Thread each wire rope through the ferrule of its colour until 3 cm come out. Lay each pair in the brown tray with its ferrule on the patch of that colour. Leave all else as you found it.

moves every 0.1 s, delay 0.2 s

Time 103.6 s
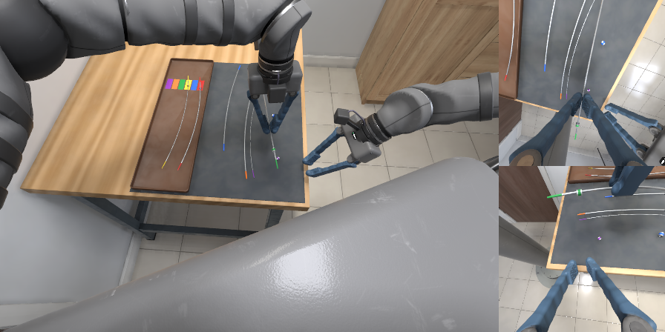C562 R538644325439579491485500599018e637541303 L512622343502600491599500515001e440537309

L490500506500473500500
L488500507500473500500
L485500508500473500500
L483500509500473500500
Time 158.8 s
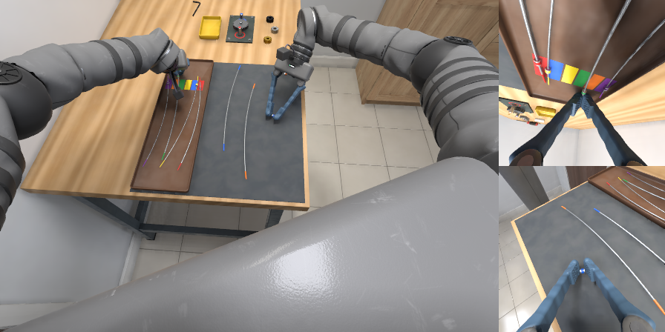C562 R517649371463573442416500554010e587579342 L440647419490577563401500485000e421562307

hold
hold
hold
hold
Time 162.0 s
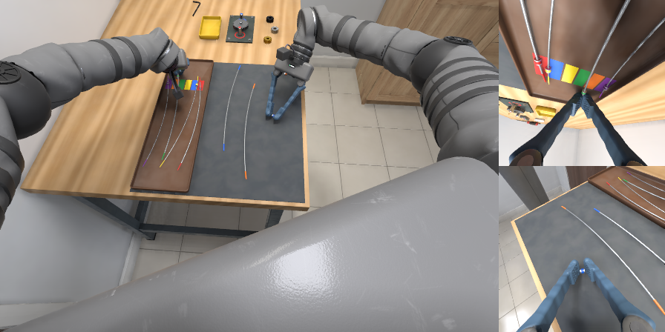C562 R517649371463573442416500554010e587579342 L440647419490577563401500485000e421561307

hold
hold
hold
hold
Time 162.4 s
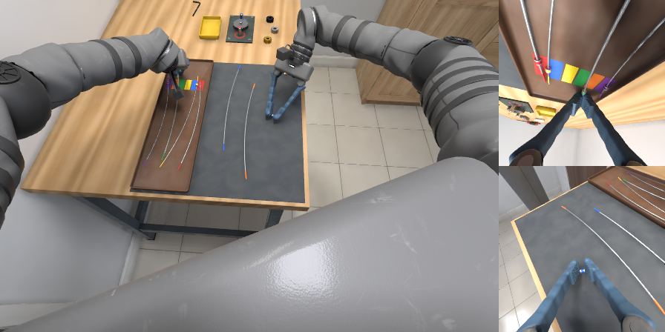C562 R517649371463573442416500554010e587579342 L440647419490577563401500485000e421561307

hold
hold
hold
hold
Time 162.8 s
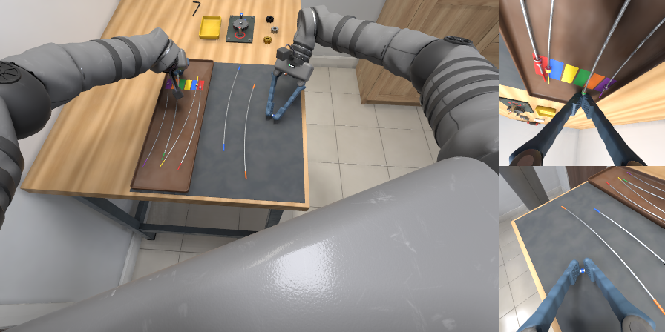C562 R517649371463573442416500554010e587579342 L440647419490577563401500485000e421561307

hold
hold
hold
hold
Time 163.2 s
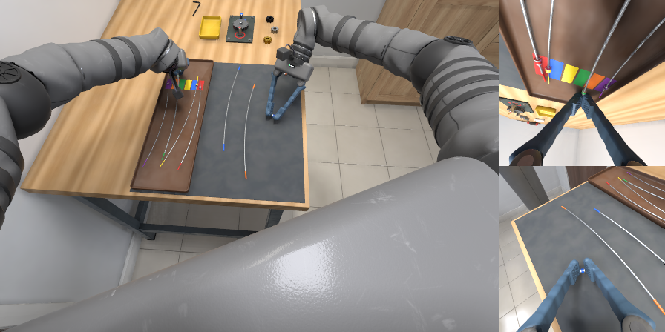C562 R517649371463573442416500554010e587579342 L440647419490577563401500485000e421561307

hold
hold
hold
hold
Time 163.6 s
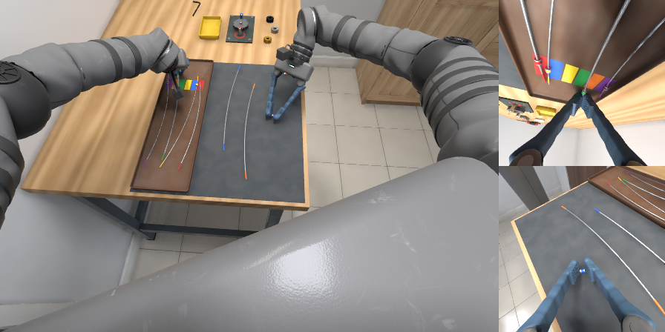C562 R517649371463573442416500554010e587579342 L440647419490577563401500485000e421561307

hold
hold
hold
hold
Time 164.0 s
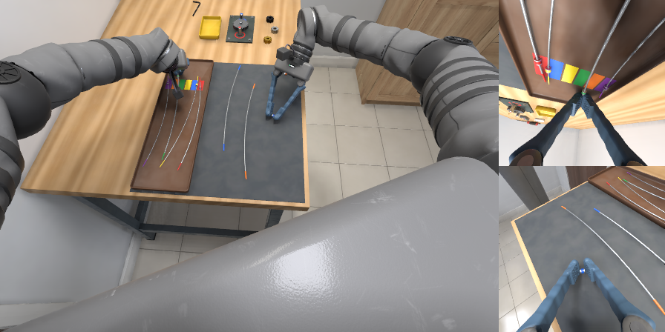C562 R517649371463573442416500554010e587579342 L440647419490577563401500485000e421561307

hold
hold
hold
hold
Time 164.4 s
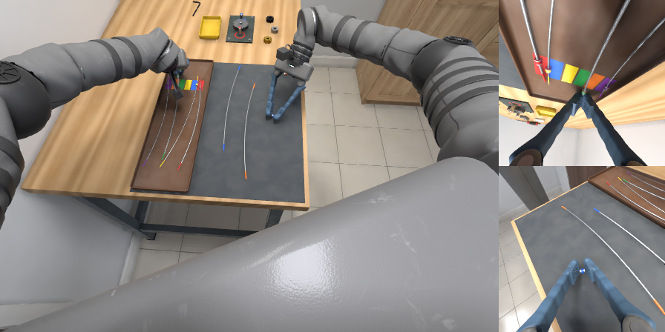C562 R517649371463573442416500554010e587579342 L440647419490577563401500485000e421561307

hold
hold
hold
L503500496500502500500
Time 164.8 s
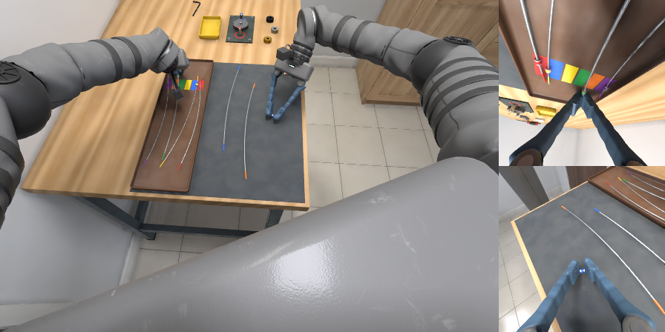C562 R517649371463573442416500554010e587579342 L440647419490577563401500485000e421561307

L506500492500503500500
L508500489500504500500
L509501487500505500500
L508502486500505499500
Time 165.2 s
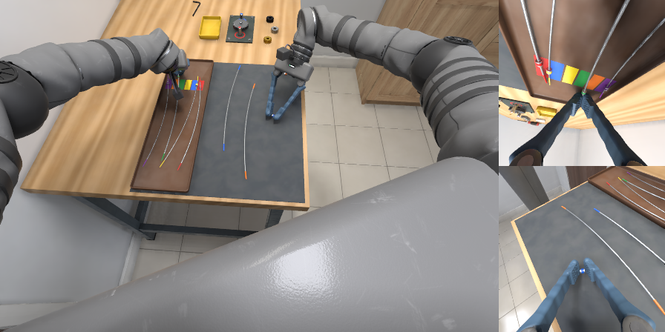C562 R517649371463573442416500554010e587579342 L442647417491577564401500487000e419560306

L507502486500505499500
L504501490
L502501494
hold
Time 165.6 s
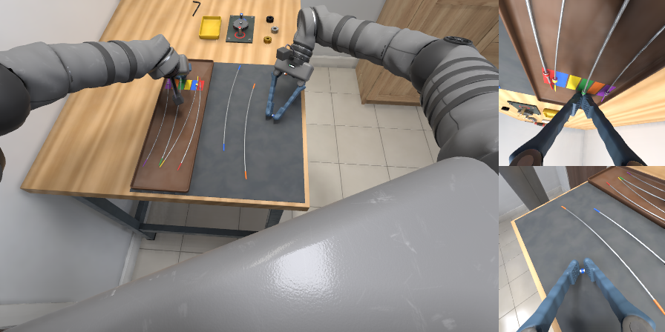C562 R517649371463573442416500554010e587579342 L444647413495576564400500492000e414558305

hold
hold
hold
L500501500
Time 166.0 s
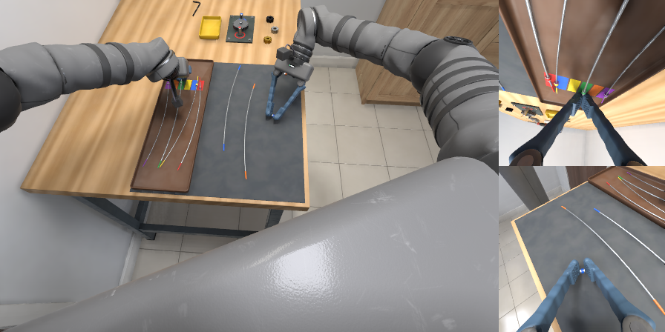C562 R517649371463573442416500554010e587579342 L444648412495576564400500492000e414558305

L500502500
hold
L501502500
hold
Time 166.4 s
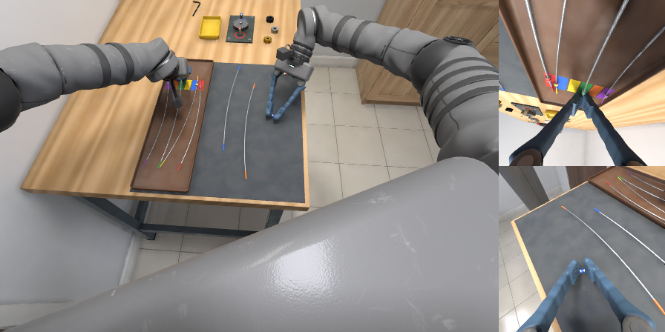C562 R517649371463573442416500554010e587579342 L444648412495577564400500492000e414558305

hold
L500501500
hold
hold
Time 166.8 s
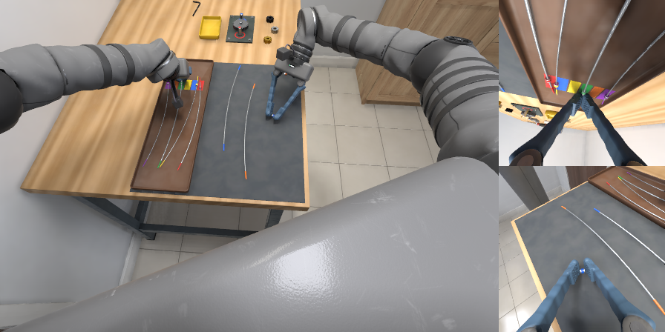C562 R517649371463573442416500554010e587579342 L444648412495577564400500492000e414558305

hold
L500501500500500500510
L500501500500500500508
hold
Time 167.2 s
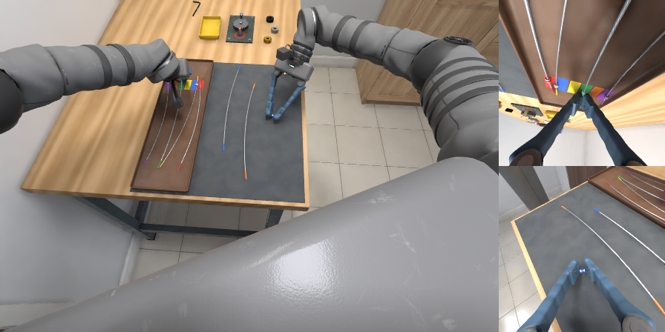C562 R517649371463573442416500554010e587579342 L444648412495577564400500492000e414558305

hold
hold
hold
hold
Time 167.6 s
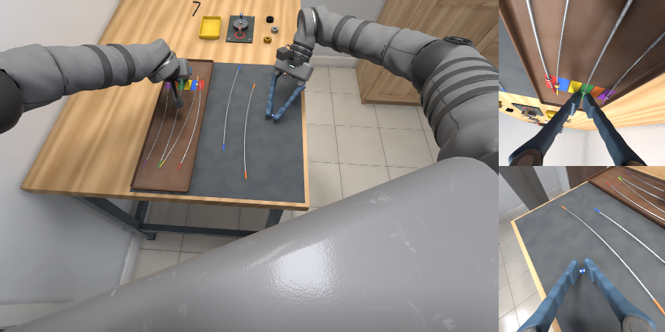C562 R517649371463573442416500554010e587579342 L444648412495576564400500493006e414558305

hold
L499496500
L500491498500500500495
L506486490499502500500
L513486478499504500500
L523490463498508500500
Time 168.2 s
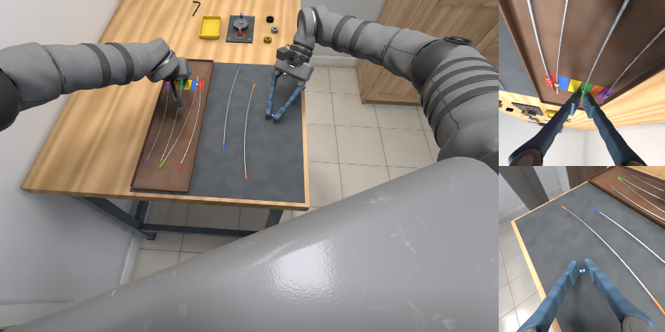C562 R517649371463573442416500554010e587579342 L445646412496577564400500493006e413556305

L529496452497511500500
L529502453497512500500e481483493
L524506460497511500500
L516507474
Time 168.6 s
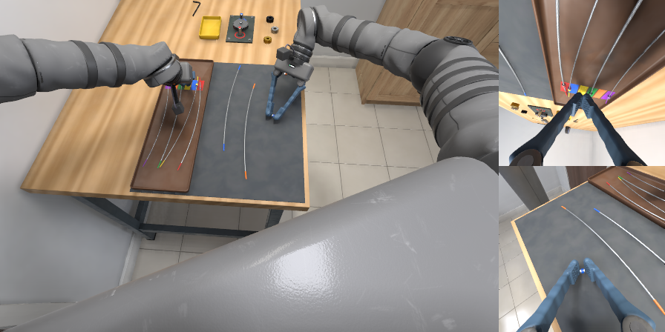C562 R517649371463573442416500554010e587579342 L452644399501578563400500502000e406550303

hold
hold
hold
hold
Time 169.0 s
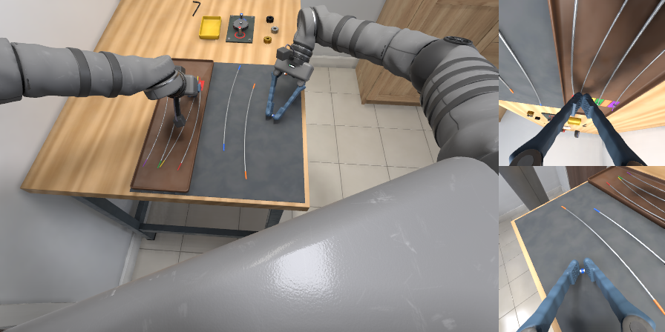C562 R517649371463573442416500554010e587579342 L456646393505579561400500508000e404549302

hold
L501503500
L502506500
L502508500
L500507500
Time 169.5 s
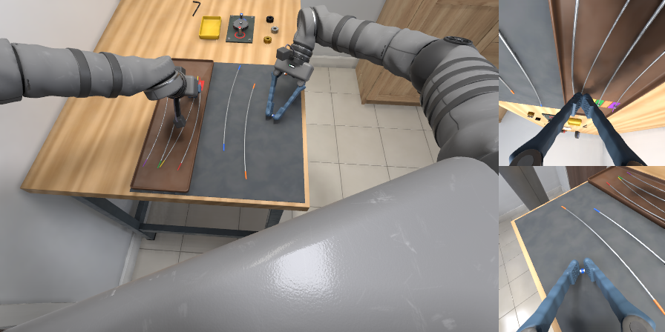C562 R517649371463573442416500554010e587579342 L456646393505579561400500508000e404549302

L497504501
L494502501500499500500
L491501501500498500500
L491500501
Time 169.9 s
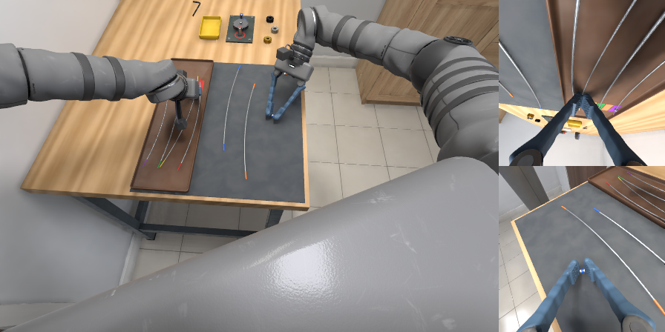C562 R517649371463573442416500554010e587579342 L456648393505579561400500508000e405551302

L490500501500497500500
L490500501
L490500501500497500500
L490500500
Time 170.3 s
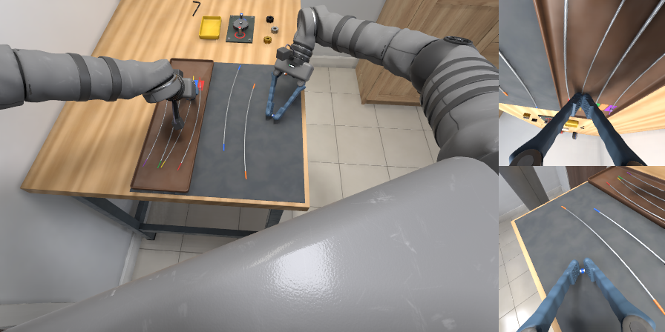C562 R517649371463573442416500554010e587579342 L453648393504579561400500506000e403551301

L493500500500498500500
hold
hold
hold
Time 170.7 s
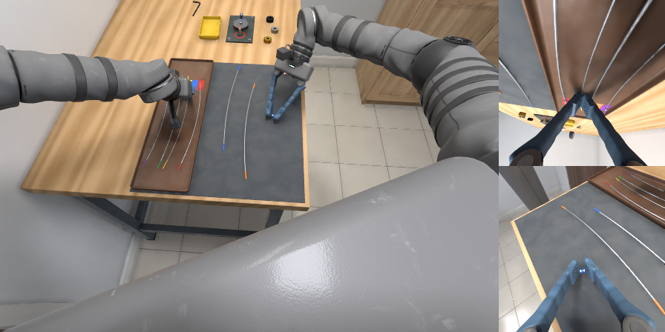C562 R517649371463573442416500554010e587579342 L450648393502579561400500504000e402551301

hold
hold
R500496500 L500493500
R500491499 L500487500499502501500
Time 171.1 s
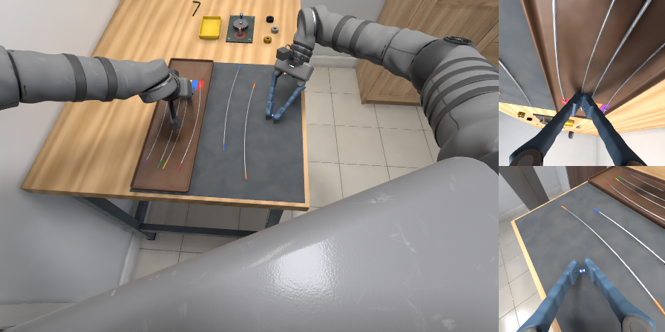C562 R517649371463573442416500554010e587579342 L450648393502579561400500503000e402551301

R498484497500503500500 L500481499495511502500e499476499
R495479493500507500500 L501480497491521504500
R492480489500510500500 L501480496488529505500
R489483485500511500500 L501480496488533505500
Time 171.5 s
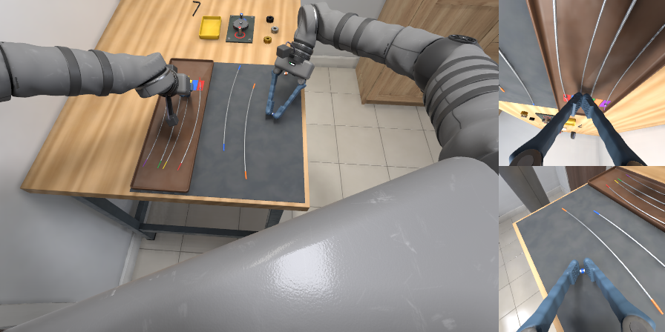C562 R516645370462573444418500557010e589578342 L450643392507582556401498516000e402546301

R487487483500511500500 L502481496489535504500
R485492480500511500500 L502482494490539504500
R484495477500512501500 L502482490490542505500
R482497474500514501500 L501482487492546505500
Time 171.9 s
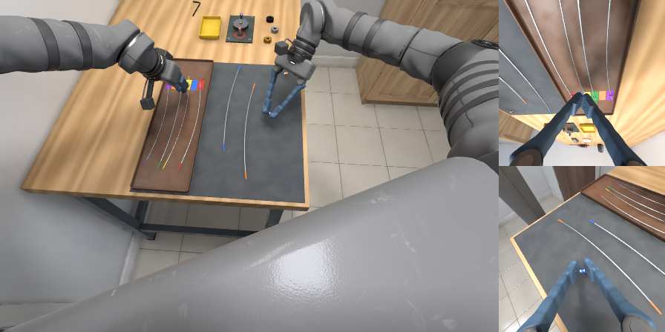C562 R512641364456574449425500566010e597578338 L450637391520589540414496551000e400542300

R481498472499515501500 L501481484494548506500
R480499471499515501500 L500483482496549506500
R479499471499515501500 L499483481498549506500
R480500471500515500500 L498486480500549507500
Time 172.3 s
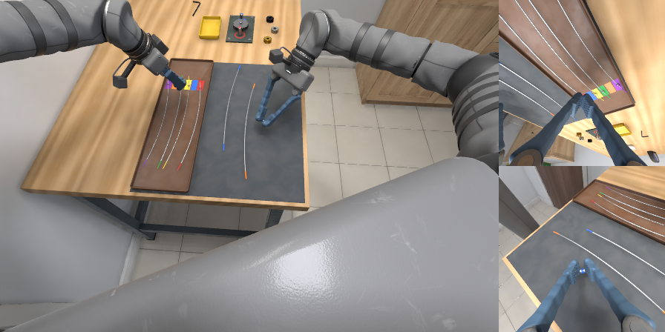C562 R506640356448573456436500577010e604581332 L450632386529593522449496586000e400544300

R479500470500516500500 L497487479502549508500
R479500470500516500500 L496489478504548510500
R479499470500516501500 L495490478506547512500
R480499471500515501500 L494492478507547514500
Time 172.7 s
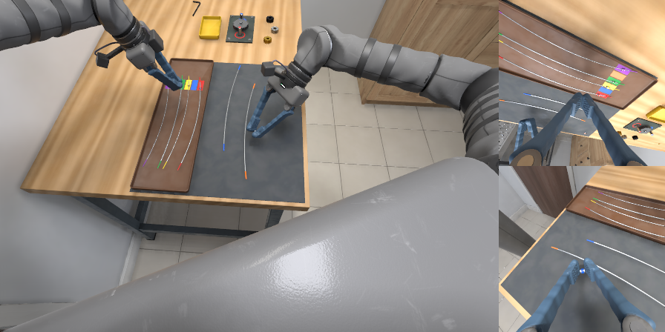C562 R500641346442574466450500586010e609583327 L450628380529595509499491600000e401542300

R480499471500515501500e510510486 L493493478508546516500
R480499470500515501500 L493494478508546518500
R479499471500515501500 L493494478509545520500
R480500470500515501500 L493495478509544522500
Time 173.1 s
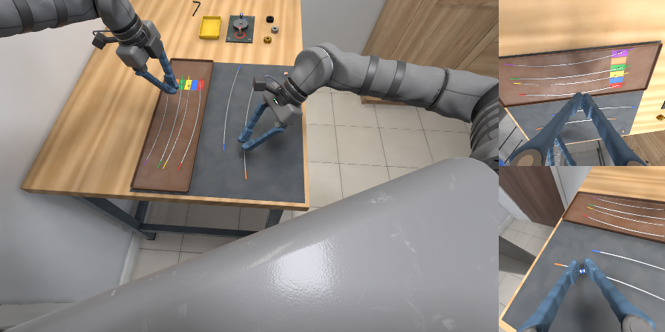C562 R494640339437574475462500593010e612585323 L448626374518598506543487590000e400536299

R479500471499516501500 L493495478509544524500
R480502470499516500500 L493496478509543525500
R480504471500516500500 L493496479510542527500
R482509474500513501500 L493496479510541527500
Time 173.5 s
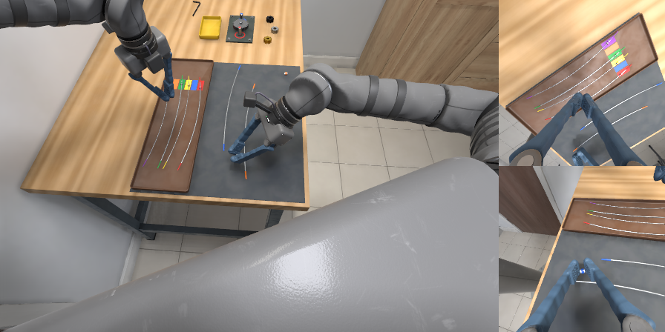C562 R488641329434573485478500598010e613589320 L446624367497599513581495558000e402525298

R485514478500509501500 L493497479510541528500
R490518485500506501500 L493498479510539527500e520468496
R494518491 L494499479510537526500e517475497
R497516496 L495500476509529517500e501483492
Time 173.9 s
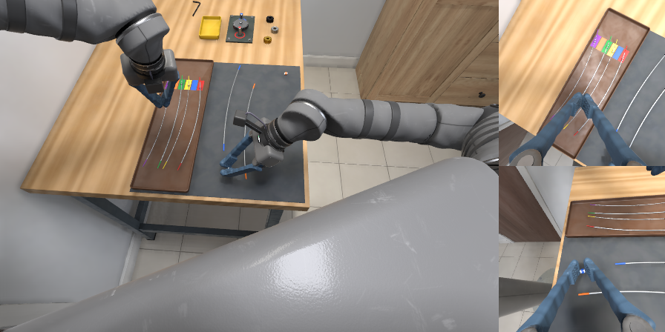C562 R483645322432573493490500600010e611595317 L443623360476592532597520514000e407514296

R499513499500500500508 L495502471506519503500
R500509500 L496502474503510495500
R500505500 L497502481501504493500
L500501491
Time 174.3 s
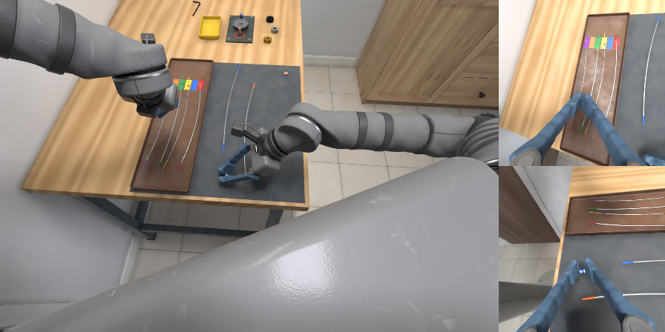C562 R482649321432573494491500600010e610598316 L441624353477587543596527495000e404510293

hold
hold
hold
hold
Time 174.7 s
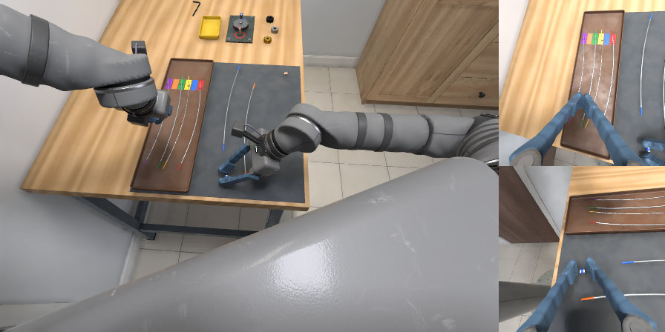C562 R483649321432573494491500600017e610598316 L442624350481588544597524494000e400510291

R500493504497500495500 L496500487497500499500
R500486512495501491500 L492501473494499498500
R500485529493501486500 L488502454491498501500
R500491544491501482483 L489504441489498504513
R501497556489500480500 L500510434487498503500
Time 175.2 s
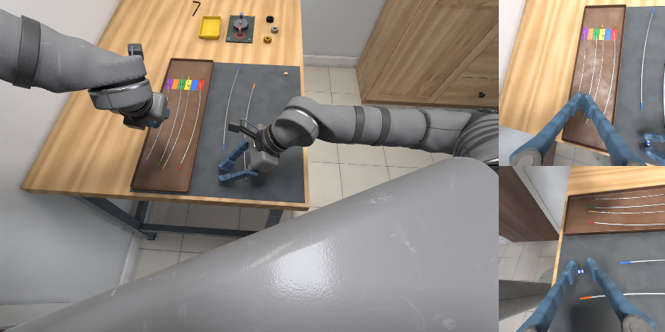C562 R482646326439579491492506600018e607596320 L439624342481590538597523494000e398509288

R500500561488500478500 L514517433485498498500
R500500563487500478500 L532523441484498493500
R500501563488501477500 L546528450484497489500
R501501564488501477500 L556531459484497487500
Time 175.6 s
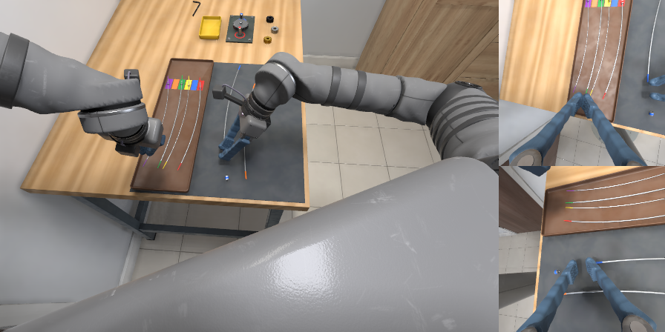C562 R483646342455587481494518598000e593591334 L442628324481595526597521493011e398508288

R501501564489501478500 L561532464484498487500
R500501564489500478500 L563532466484498487500
R501501562489500478500 L563531468485499489500
R500500556490501480500 L555528472489499492500
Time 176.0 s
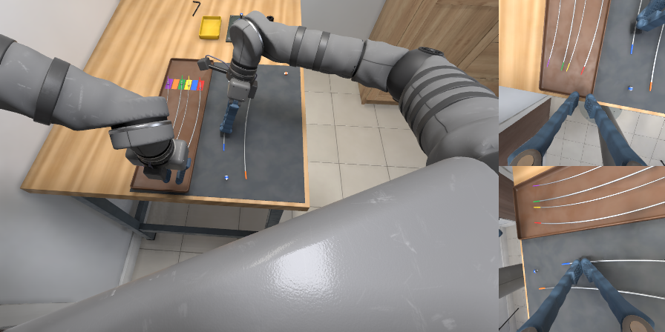C562 R483647364479592467501534594000e573582345 L462639311495600507600506493013e401520295

R501499547492501483500 L545523477
R501499532496501489500 L530514485
hold
hold
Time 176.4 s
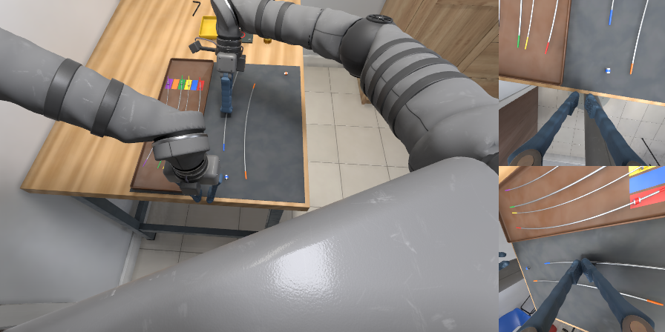C562 R483647377494591459508542591000e549572350 L475646304499600500600501493013e409530302

hold
R500501501
hold
hold
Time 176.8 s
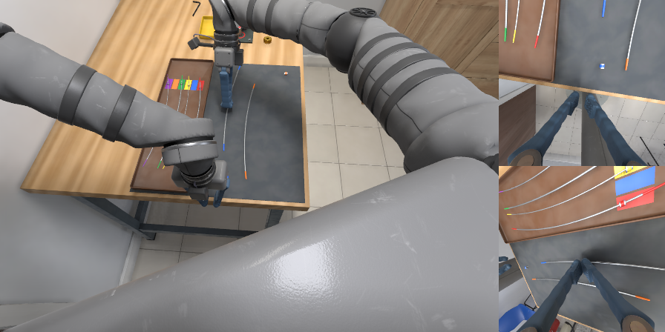C562 R483647379496591459509541591000e546571350 L477646304500600500600500493013e410531303

R499505500500501500500
R499509500
R499511500500502500500
R500510499
R500506494
R499503487499500500500
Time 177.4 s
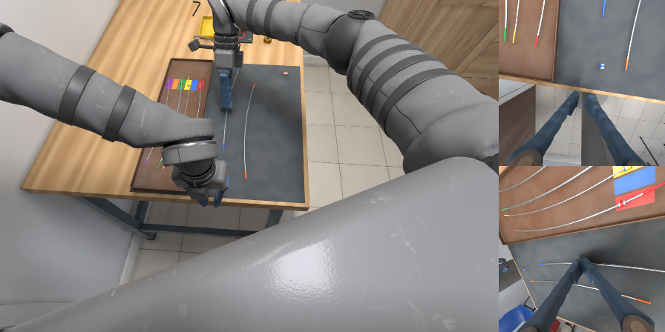C562 R483650379495591459510541591000e545573350 L477646304500600500600500493013e410531302

R498503472497500500500
R497502458496500500500
R496502446495500500500
R495502439494500500500e527520494
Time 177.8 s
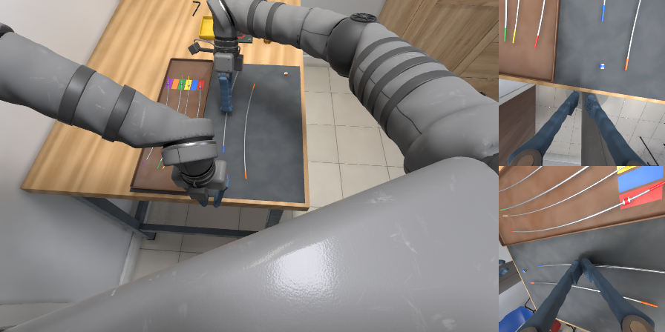C562 R482650374495591458511542590000e550574349 L477646304500600500600500493013e410531302

R495502435493500501500
R495502433493500501500
R495502432492500501500
R495502432492500500500
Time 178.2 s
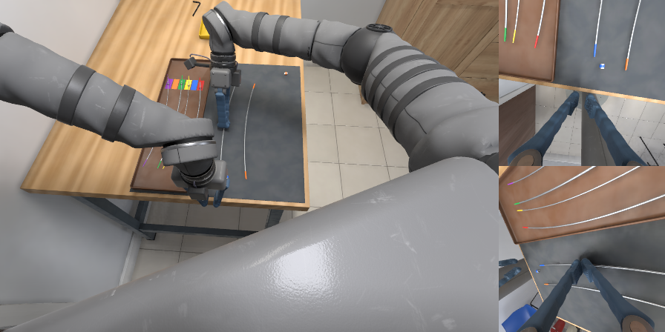C562 R481650358495589455510546588000e558580348 L477646304500600500600500493013e410531302

R495502432492499500500
R496502433493500500500
R496502432493500501500
R496502433493500501500e508527486
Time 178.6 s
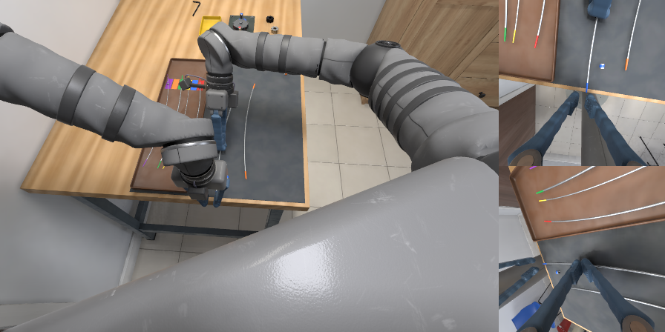C562 R479649338494586449510551585000e562586345 L477646304500600500600500493013e410531302

R496504438493500501500
R496506447494500500500
R498507462495500500500
hold
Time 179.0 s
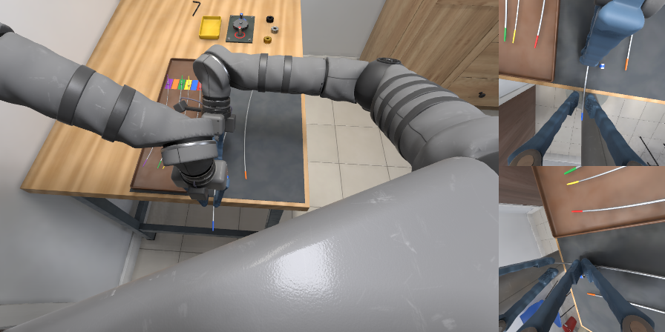C562 R477649318493583444510556582000e564592342 L477646304500600500600500493013e410531302

R500507485
hold
R501507490498499500500
R501507491
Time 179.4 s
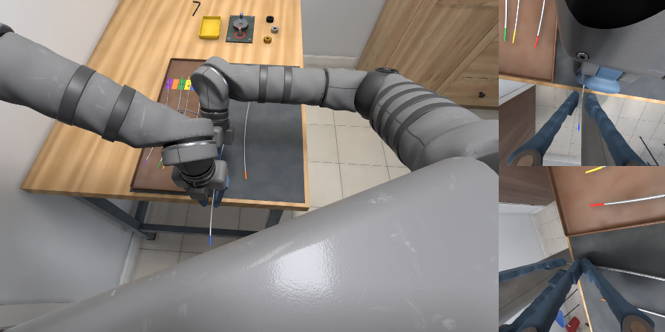C562 R477649314493582443510557581000e565594341 L477646304500600500600500493013e410531302

R501507491 L500502500
R501507488 L500509500500499500500
R500507485 L501516500500498500500
L501519500500497500500
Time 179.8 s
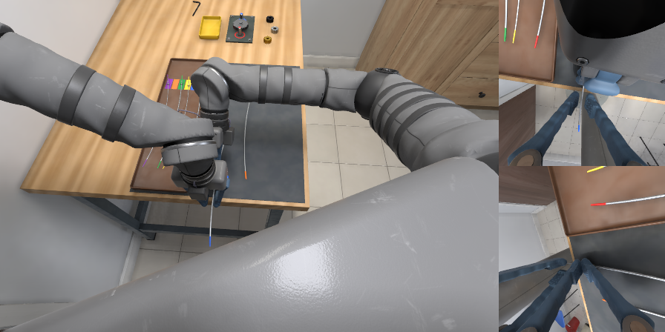C562 R477649314493582443509558581000e565594341 L477647304500600500600500494013e410531303

L501516500
L500510500
R501507491
hold
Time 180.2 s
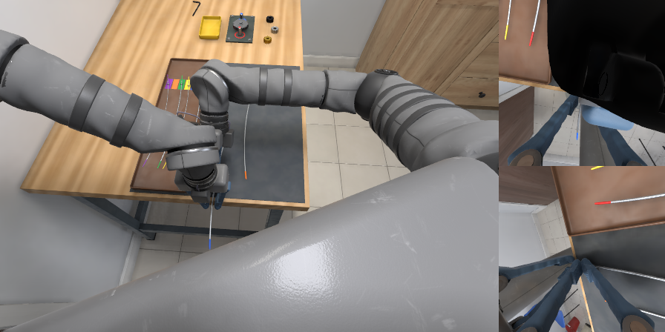C562 R477649312493582443509558581000e565594340 L477651304500600500600500496013e411535304

L500504499500500500494
L500504499500500500494
L500504499500500500494
hold
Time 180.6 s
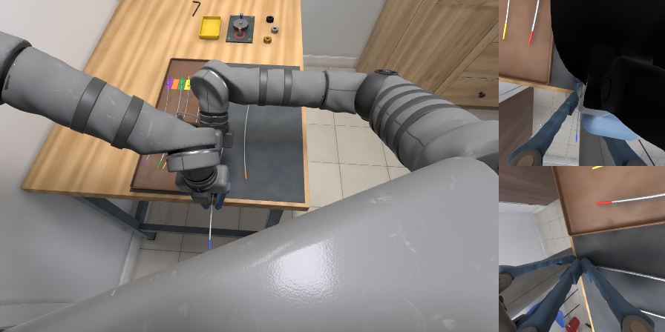C562 R477649312493582443509558581000e565594340 L477651304500600500600500496013e411535304

L499503500500500500495
hold
hold
hold
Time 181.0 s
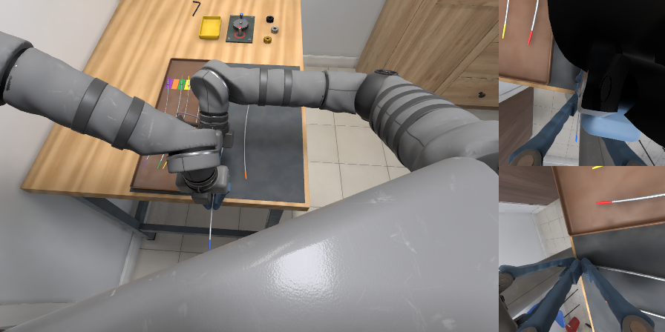C562 R477649312493582443509558581000e565594340 L477652304500600501600500496002e411535304

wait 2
R502496495
R504486497499500500500
R510482502503500504500
R516480510508500510500 L499502500
R523487513513500514500 L499500500
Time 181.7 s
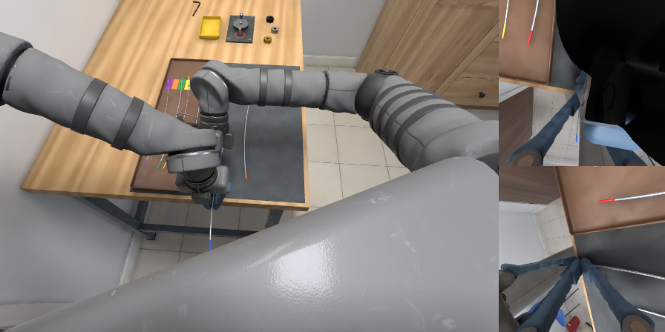C562 R478648311493581442509558581000e566594341 L477652304500600501600500496002e411535304

R528494513515500516518 L500496502
R529498513516501517500 L500492509
R530500512516501518500 L501488518
R530500513516501518500 L502489531
